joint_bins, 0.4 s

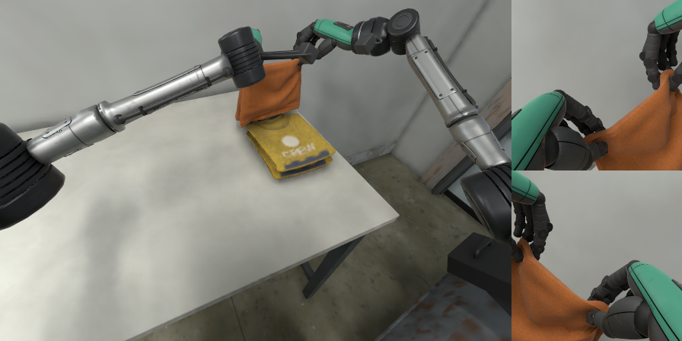R joints 75 31 -34 62 92 -51 -38, 750 -164 199, 38 45 -81, 62 53 58, 4, tips 15 45 124, 22 62 127, 4 66 125, -13 57 121, -27 59 109. L joints 89 16 -73 87 10 -70 73, 701 -38 199, 57 -7 -82, -82 -2 -57, 5, tips 15 -43 124, 22 -62 127, 4 -64 125, -12 -56 122, -28 -58 109. Torso joints 180. Base. Head -4 36. Camera 176 -6 422, 67 -6 -74, -7 -100 1

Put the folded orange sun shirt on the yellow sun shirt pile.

104 143 134 158 129 139 133 1 128 128 128 128 128 128 128 128 128 128 128 128 128 128 128 122 130 118 143 114 117 142 0 128 128 128 128 128 128 128 128 128 128 128 128 128 128 128 128 128 128 128 128 128
